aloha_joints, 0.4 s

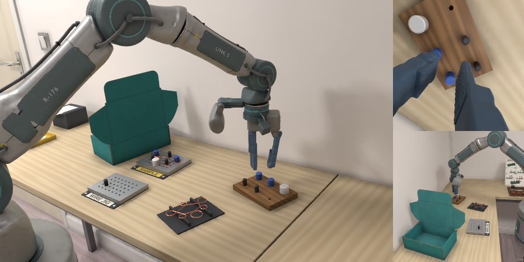R joints 13 47 77 1 57 -51, 669 -139 883, -2 2 -100, -61 79 3, 26. Torso joints 138. Base. Camera -92 -776 1372, 61 70 -36, 73 -68 -9
[0.221, 0.819, 1.349, 0.023, 0.993, -0.893, 0.29, 0.138, 0.000, 0.000, 0.000]

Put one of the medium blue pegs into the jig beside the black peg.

[0.245, 0.903, 1.264, 0.016, 0.993, -0.916, 0.29, 0.138, 0.000, 0.000, 0.000]
